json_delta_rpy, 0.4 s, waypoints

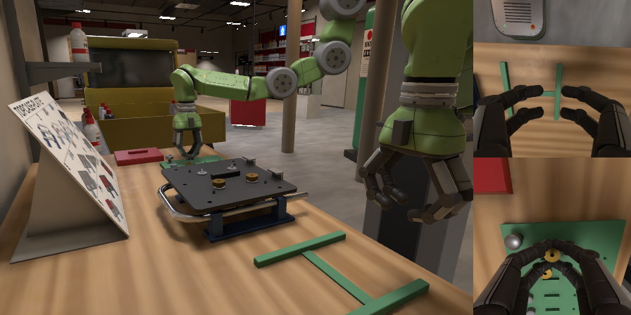R 514 -416 28, 0 0 -100, -100 1 0, 0, tips 19 -5 146, 18 7 146, -18 6 147, -18 -5 146. L 433 309 113, 0 0 -100, -1 100 0, 24, tips 18 20 131, 18 -20 131, -18 -20 131, -18 20 130. Base. Camera 818 536 302, -44 -85 -28, -89 46 0

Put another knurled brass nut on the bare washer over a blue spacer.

{"right": {"position": {"x": 15.5, "y": 74.4, "z": 41.2}, "rotation": {"roll": -0.1, "pitch": 0.0, "yaw": 27.0}, "thumb": {"thumb_x": -0.3, "thumb_y": 8.5, "thumb_z": -4.2}, "index": {"index_x": 0.0, "index_y": -11.3, "index_z": -5.3}, "middle": {"middle_x": 0.0, "middle_y": -14.3, "middle_z": -6.6}, "ring": {"ring_x": 0.0, "ring_y": 14.0, "ring_z": -6.5}}, "left": {"position": {"x": -0.4, "y": 0.7, "z": -0.1}, "rotation": {"roll": -0.1, "pitch": 0.0, "yaw": 0.0}, "thumb": {"thumb_x": 0.0, "thumb_y": 0.7, "thumb_z": -0.5}, "index": {"index_x": 0.0, "index_y": -0.2, "index_z": 0.3}, "middle": {"middle_x": 0.0, "middle_y": -0.7, "middle_z": -0.2}, "ring": {"ring_x": 0.0, "ring_y": 0.6, "ring_z": 0.0}}, "base": {"forward": -0.1, "left": -0.1, "turn_left": 0.0}}
